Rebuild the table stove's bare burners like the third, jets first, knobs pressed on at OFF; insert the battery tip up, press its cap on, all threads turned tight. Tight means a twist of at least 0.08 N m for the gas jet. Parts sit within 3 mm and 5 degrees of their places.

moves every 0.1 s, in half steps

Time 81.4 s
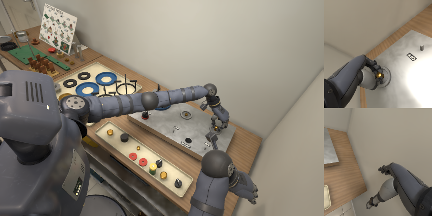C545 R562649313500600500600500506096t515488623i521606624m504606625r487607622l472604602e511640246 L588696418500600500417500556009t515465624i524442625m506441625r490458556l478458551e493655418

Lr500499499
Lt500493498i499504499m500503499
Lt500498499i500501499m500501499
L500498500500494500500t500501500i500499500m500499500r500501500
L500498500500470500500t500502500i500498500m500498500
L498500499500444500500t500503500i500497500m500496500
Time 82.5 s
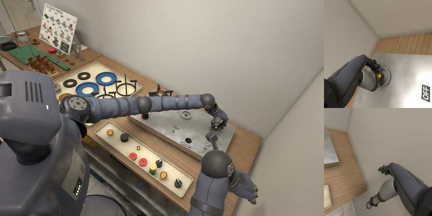C545 R562649313500600500600500506096t515488623i521606624m504606625r487607622l472604602e511640246 L588696418500600500402500478020t515470624i524436626m506436625r490458557l478459551e487666421

L501500498500404500500r500501506l501501504
L501500498500404500500t500501500
L500500497500408503500r500502503l501501503
L500498497500422503500r500500502
L500498497502440501500i499500500r500500502l500500502
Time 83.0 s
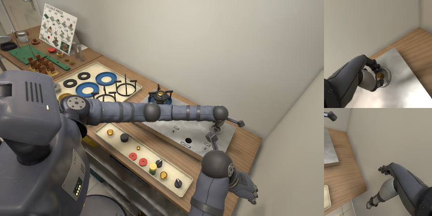C545 R562649313500600500600500506096t515488623i521606624m504606625r487607622l472604602e511640246 L588696417500600500454500411021t515471624i524435626m506435625r490460564l479461557e498661404

L498500499502466501500m501500500l500500502
L497500500500488500500
Ll500500501
hold
hold
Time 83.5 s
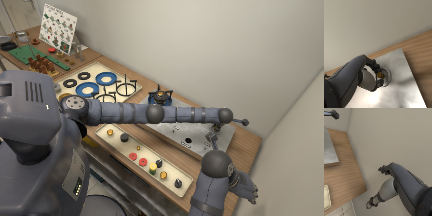C545 R562649313500600500600500506096t515488623i521606624m504606625r487607622l472604602e511640246 L588696418501600500474500403021t515471624i523435626m507435625r490460566l479461559e500658399

hold
L501500498
L503502500
hold
hold
